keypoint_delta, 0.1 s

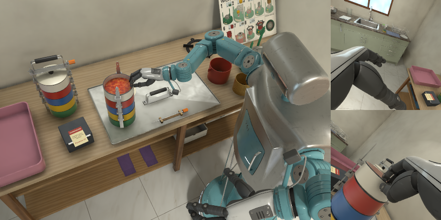R -97 913 888, -67 74 0, -74 -67 0, 0, tips 19 49 118, 23 61 124, 4 61 128. L 123 591 264, -54 54 65, 72 -10 68, 96, tips 15 12 123, 21 -106 124, 4 -106 125. Base. Camera 1137, 3 77 64, 100 -4 0

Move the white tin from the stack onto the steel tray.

R500485500502502500502502500t502518489i498486494m500488495 L500500500 B500500500
